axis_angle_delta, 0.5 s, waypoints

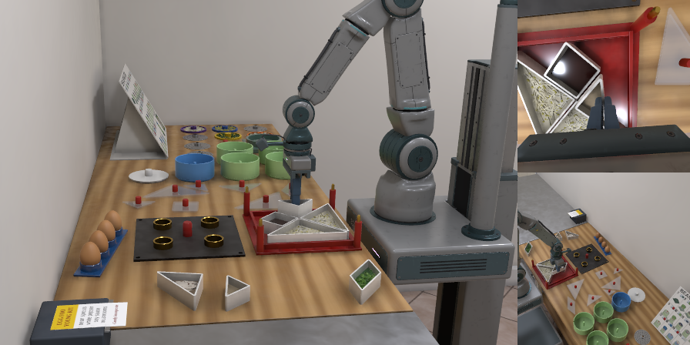R 338 -15 69, 0 0 -100, 0 -100 0, 2. Base. Camera 672 1470 609, -15 -94 -30, -99 15 2

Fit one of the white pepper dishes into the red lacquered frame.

position: 0.0 0.1 -1.2; rotation: 0.67 -0.50 -0.55 0.1; gripper: 0.0
